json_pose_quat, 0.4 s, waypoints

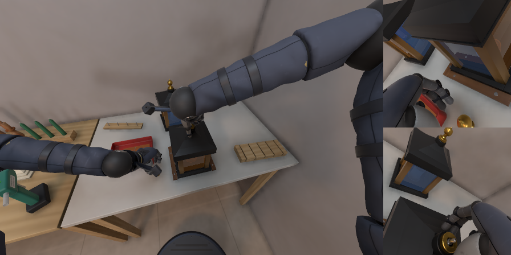R 486 5 234, 4 -8 -100, 100 -7 4, 48, tips 15 15 124, 23 78 125, 7 78 125, -10 41 61, -22 39 56. L 411 161 77, 0 0 -100, -97 26 0, 40, tips 15 -19 124, 24 -74 125, 6 -74 125, -10 -40 66, -21 -39 60. Base. Head 0 45. Camera 132 0 590, 71 0 -70, 0 -100 0
{"right": {"position": [0.486, 0.005, 0.234], "rotation": [0.043, 0.731, 0.681, -0.013], "gripper": 0.048, "thumb": [0.015, 0.015, 0.124], "index": [0.023, 0.078, 0.125], "middle": [0.007, 0.078, 0.125], "ring": [-0.010, 0.041, 0.061], "little": [-0.022, 0.039, 0.056]}, "left": {"position": [0.411, 0.161, 0.077], "rotation": [0.003, -0.609, 0.793, 0.001], "gripper": 0.040, "thumb": [0.015, -0.019, 0.124], "index": [0.024, -0.074, 0.125], "middle": [0.006, -0.074, 0.125], "ring": [-0.010, -0.040, 0.066], "little": [-0.021, -0.039, 0.060]}, "base": [0.000, 0.000, 0.000], "head": [0.001, 0.782]}

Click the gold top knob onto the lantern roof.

{"right": {"position": [0.485, 0.005, 0.242], "gripper": 0.047, "ring": [-0.010, 0.041, 0.066], "little": [-0.021, 0.039, 0.060]}, "left": {"position": [0.411, 0.161, 0.070], "gripper": 0.039, "thumb": [0.015, -0.020, 0.124], "ring": [-0.010, -0.041, 0.066]}, "head": [0.002, 0.783]}
